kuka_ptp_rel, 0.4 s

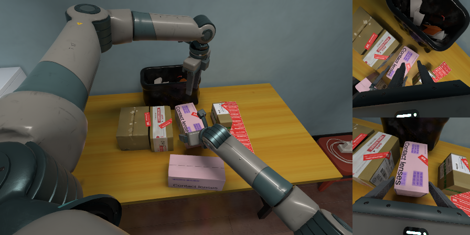R joints 50 -9 -78 76 -154 57 30, 598 329 52, 41 55 -73, 80 -60 1, 116. L joints 96 49 -104 83 88 -83 -51, 686 416 209, 3 11 -99, 100 9 4, 42. Torso joints 730. Camera 120 54 708, 55 44 -71, 62 -78 0

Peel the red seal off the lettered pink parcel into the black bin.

R: PTP_REL {A1 0.12, A2 -0.82, A3 -0.08, A4 -2.14, A5 0.82, A6 -0.83, A7 -0.80}
L: PTP_REL {A1 -1.97, A2 1.05, A3 1.36, A4 0.78, A5 2.65, A6 1.50, A7 3.13}
